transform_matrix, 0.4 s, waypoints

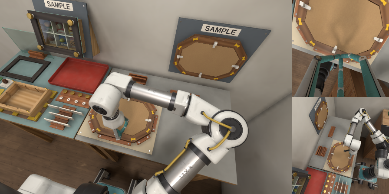R 379 -64 921, 0 -1 -100, -13 -99 1, 0, tips 0 -4 199, 5 5 199, -5 5 199. Base. Camera 186 -238 1583, 53 13 -84, 25 -97 1
matrix: 0.992 -0.125 0.005 0.379 -0.125 -0.992 -0.006 -0.064 0.006 0.006 -1.000 0.921; gripper: 0.000; thumb: 0.000 -0.004 0.199; index: 0.005 0.005 0.199; middle: -0.005 0.005 0.199
base: 0.000 0.000 0.000

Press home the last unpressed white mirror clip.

matrix: 0.992 -0.125 -0.002 0.379 -0.125 -0.992 0.001 -0.034 -0.002 0.000 -1.000 0.906; thumb: 0.000 0.001 0.197; index: 0.001 0.001 0.197; middle: 0.000 0.001 0.197
